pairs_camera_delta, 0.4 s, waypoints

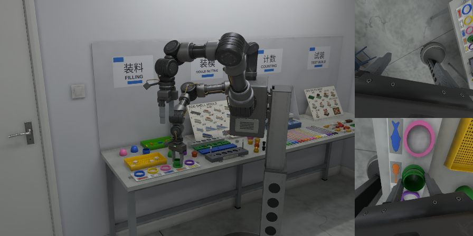R 2 269 1992, 1 96 28, -74 -19 64, 52. L -43 -5 1350, 1 96 28, 27 -27 92, 110. Base. Camera 1660, 0 -96 -28

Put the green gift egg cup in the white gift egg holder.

R: position x=+0 y=+4 z=+1 rotation rx=+0.0 ry=+0.0 rz=+0.1 grip=-2 | L: position x=+0 y=+0 z=+0 | base forward=+0 left=+0 turn_left=+0.0
